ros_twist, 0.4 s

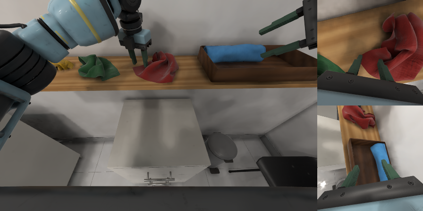R 551 -331 1203, 53 51 -68, 79 1 62, 65. L 630 81 1099, 12 -6 -99, -41 -91 0, 45. Base. Head 0 49. Camera 186 0 1323, 66 0 -75, 0 -100 0

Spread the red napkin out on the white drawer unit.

right_twist: {linear: {x: 0.000, y: 0.000, z: 0.000}, angular: {x: 0.00, y: 0.00, z: 0.00}}
right_gripper: {position: 0.065}
left_twist: {linear: {x: 0.001, y: 0.005, z: -0.033}, angular: {x: -0.01, y: 0.02, z: 0.05}}
left_gripper: {position: 0.045}
cmd_vel: {linear: {x: 0.000, y: 0.000}, angular: {z: 0.000}}
head: {pan: 0.00, tilt: 0.00}
